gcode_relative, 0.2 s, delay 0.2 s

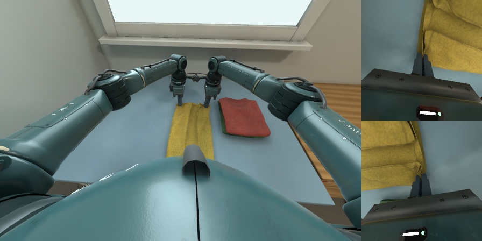R 581 -89 19, -13 6 -99, 99 2 -13, 4. L 579 52 19, -13 -5 -99, -99 0 13, 4. Base. Head 5 52. Camera 104 7 475, 61 5 -79, 9 -100 0

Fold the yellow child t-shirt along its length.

T1 G91 G1 X-5.5 Y-1.4 Z17.8 A-0.4 B-1.7 C0.2 S0.0
T2 G91 G1 X-4.5 Y1.2 Z18.0 A0.2 B-1.7 C0.0 S0.0
